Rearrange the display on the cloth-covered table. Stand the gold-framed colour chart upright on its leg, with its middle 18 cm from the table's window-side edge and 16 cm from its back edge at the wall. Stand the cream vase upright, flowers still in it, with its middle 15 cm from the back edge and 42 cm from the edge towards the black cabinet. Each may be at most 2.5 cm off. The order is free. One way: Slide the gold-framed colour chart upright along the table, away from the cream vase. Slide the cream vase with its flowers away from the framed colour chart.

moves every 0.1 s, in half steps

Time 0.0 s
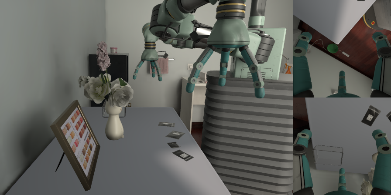C512 R505534537500600500470500405142t500418647i571541647m429541647e553483589 L547517373500600500531500595142t500582647i571459647m429459647e517474434

R504498502 L503498500t500499500i499500500m501501500
L499504501498496507500t500491500i492505500m508505500
L490514501497492517500t500488500i490506500m510506500
L480530502495486532500t500489500i490506500m510505500
L469544502493480545500t500492500i491505500m510505500
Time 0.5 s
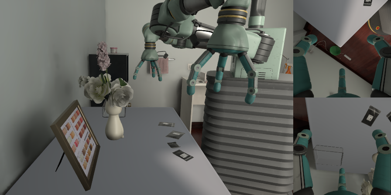C512 R505535537500600500470500405142t500418647i571541647m429541647e553483589 L544521373488599498525505597123t500569647i560465647m440465647e517473434

L460554502493474554500t500494500i490506500m510505500
L453558503491472558500t500495500i490506500m510506500
L449558504490470556500t500495500i490505500m509506500
L446556507490468556500t500493500i490506500m510506500
L443552510490466553500t500492500i490506500m510506500
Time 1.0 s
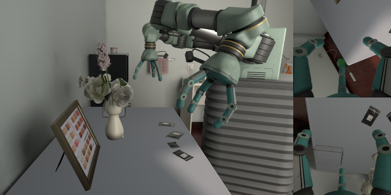C512 R505534537500600500470500405142t500418647i571541647m429541647e553483589 L531534373450585484498517599094t500560647i545474647m455474647e518470435

L439548511492464552500t500492500i490506500m510506500
L433542514492460549500t500492500i490506500m510506500e492508538
L427536514493456548500t500491500i490506500m510506500e487518553
L422528516495452544500t500491500i495503500m505503500e485522580
L416522519496448540500t500489500i496502500m504502500e489526604
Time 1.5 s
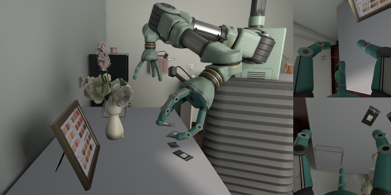C512 R505534537500600500470500405142t500418647i571541647m429541647e553483589 L514543375432562460460515591066t500546647i533481647m467481647e516471443

L410514522500446535500t500488500
L403506523503444533500t500496499i493504498m507504498
L400498523508444526500t500489497i483510494m517510494
L400492523511444520500t500497500i501500500m499500500
R503496500 L403484523515446513500i505497502m495497502
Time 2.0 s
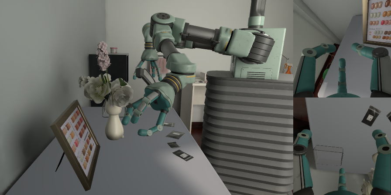C512 R505535537500600500470500405142t500418647i571541647m429541647e553483589 L492544379443551436425499566044t500534646i525486645m475486645e517474471

L403478520518448508500t500502501i509495503m491495503
L405472519521448505500
L406468517523450501500
L408464519527450499500
L409462517533452497500
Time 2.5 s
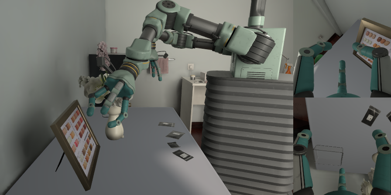C512 R505534537500600500470500405142t500418647i571541647m429541647e553483588 L471539383468562429406489533055t500536646i531482647m469482647e522462474

L410460516535454497500
L416462513537458495500e486498401
L425468514538462497500e478530410
L433474514538466497500e473558413
L443480515535470500500e475572422
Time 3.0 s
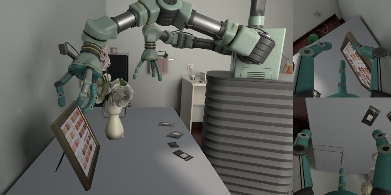C512 R505534537500600500470500405142t500418647i571541647m429541647e553483589 L453533386490581442401488500055t500536646i531482647m469482647e519461454

L456486514531476501500e475580424
L473490512521484502500
hold
L501494504504498502500
hold
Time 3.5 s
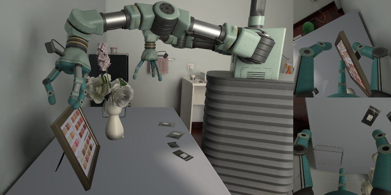C512 R505534537500600500470500405142t500418647i571541647m429541647e553483589 L448532388495588452401488489055t500536646i531482647m469482647e516470444

hold
hold
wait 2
L510496502
L511494503
hold
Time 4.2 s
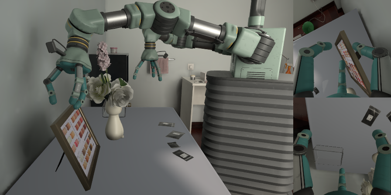C512 R505534537500600500470500405142t500418647i571541647m429541647e553483589 L449532388494588452401488489055t500536646i531482647m469482647e517469445

hold
hold
L499508499
L494522497e489550488
L493536496e486564488
L494544497e488564490
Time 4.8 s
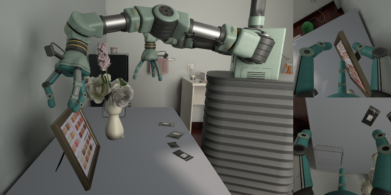C512 R505534537500600500470500405142t500418647i571541647m429541647e553483589 L448535387495588452401488489055t500536646i531482647m469482647e516474444

L496546496
L499546496
L502540496
L503532497
L503518500
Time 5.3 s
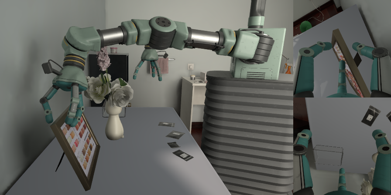C512 R505534537500600500470500405142t500418647i571541647m429541647e553483589 L446546386495588452401488489055t500536646i531482647m469482647e514483442

hold
hold
Lt500496500i496502500m504502500
Lt500488500i489506500m511506500
hold
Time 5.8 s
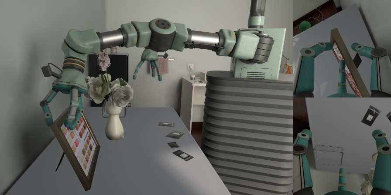C512 R505534537500600500470500405142t500418647i571541647m429541647e553483589 L446547386494588452401488489047t500531646i527484647m473484647e514484441

Lt500488500i489506500m511506500
Lt500488500i489507499m511507499
Lt500493500i494503499m506503499
Lt500496498i494504497m506504497
Lt500493495i491506494m510507494
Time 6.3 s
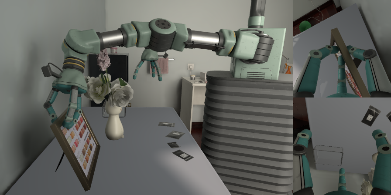C512 R505534537500600500470500405142t500418647i571541647m429541647e553483589 L446547386494588452401488489019t500518647i514491646m485490646e514484441

Lt500489494i486509492m514510492
Li489508493m510508494
Lt500488495i492508496m504506498
L507490502t500487494i495508496m501505499
L507486502i496509496
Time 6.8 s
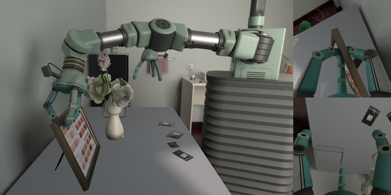C512 R505534537500600500470500405142t500418647i571541647m429541647e553483589 L446547386494588452401488489008t500517646i508493643m494494643e514484441

Li496510496
Lt500489495i498509497m499505500
Lt500490496i501508499m496503501
Lt500490495i501509498
hold
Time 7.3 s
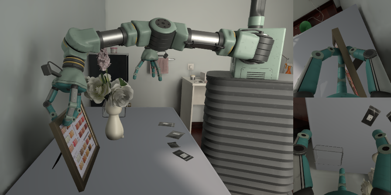C512 R505534537500600500470500405142t500418647i571541647m429541647e553483589 L446546385494588452401488489009t500517646i509493644m492494644e514484441

L507494502i501510498
L507494490499502501500
L508494476494506503500
L508496454490512504500
L507494438487516504500t500489495i500509497m497504500
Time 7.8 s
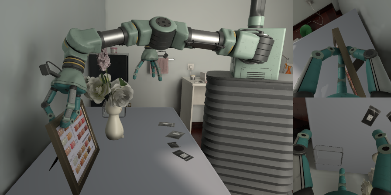C512 R505534537500600500470500405142t500418647i571541647m429541647e553483589 L446546382492586450401486492010t500517645i509493644m492494644e514483441

L508496427484518504500t500488494i498511496m498505500
L505498427484518504500t500486493i497512495m500506499
L500500439489514503500i496513494m502507498
L494502453493508501500t500487493m501507498
L490504469t500488494i497513495
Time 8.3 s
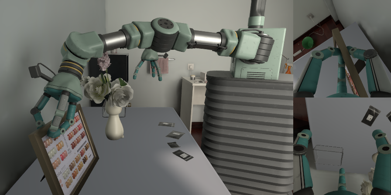C512 R505534537500600500470500405142t500418647i571541647m429541647e553483589 L445546367484581444401485505009t500517646i509493644m492494643e515485434

L492504480t500487494m499507499
hold
L503498497
Lt500486493m497506500
hold
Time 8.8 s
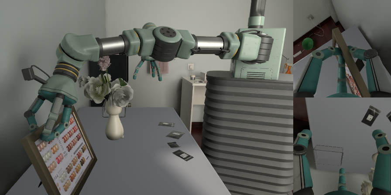C512 R505534537500600500470500405142t500418647i571541647m429541647e553483589 L443547364485581444401485505009t500518646i509495643m493495643e517492426

L508496503i498510496m497507500
hold
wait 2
Lt500485492
hold
L508496506
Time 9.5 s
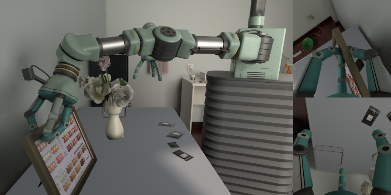C512 R505534537500600500470500405142t500418647i571541647m429541647e553483589 L443547364484581444401485505009t500518646i509495643m493495643e517492426

hold
hold
L510496505
hold
hold
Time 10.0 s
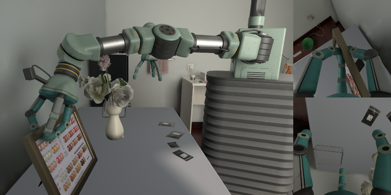C512 R505534537500600500470500405142t500418647i571541647m429541647e553483589 L443547364484581444401485505008t500518646i509495643m493495643e516490428

hold
Lt500492496i498505498m498503500
Lt500501500i499500500m501500500
Lt500501500i501499500m499499500
Lt500502500i503499500m497498500
Lt500503500i504499500m496498501
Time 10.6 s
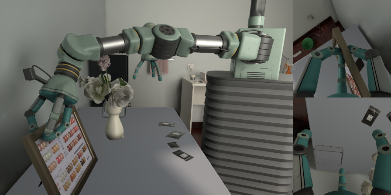C512 R505534537500600500470500405142t500418647i571541647m429541647e553483589 L443547364484581444401484505013t500521646i510494644m492494643e516490428

Lt500508500i511495501m489494502
Lt500518500i518490503m481490503
Lt500527499i523487503m475487503
Lt500521499i518489502m480489502
Lt500506500
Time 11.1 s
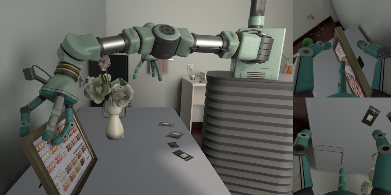C512 R505534537500600500470500405142t500418647i571541647m429541647e553483589 L443547364484581444401484505068t500548646i534481647m467481647e516490428

Lt500497500i505497500m494497500
hold
L508486509t500497500
L508468520
L508450534
